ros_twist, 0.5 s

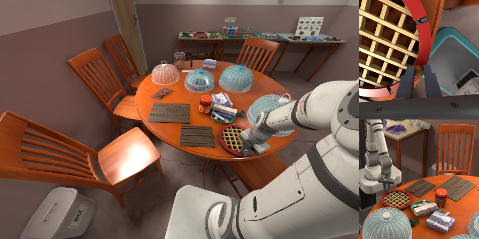R 369 -67 46, 0 0 -100, -74 -67 0, 15. Camera 0 171 597, 66 18 -73, 26 -96 0

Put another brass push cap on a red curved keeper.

twist: {linear: {x: 0.000, y: 0.000, z: -0.006}, angular: {x: 0.00, y: 0.00, z: 0.00}}
gripper: {position: 0.030}
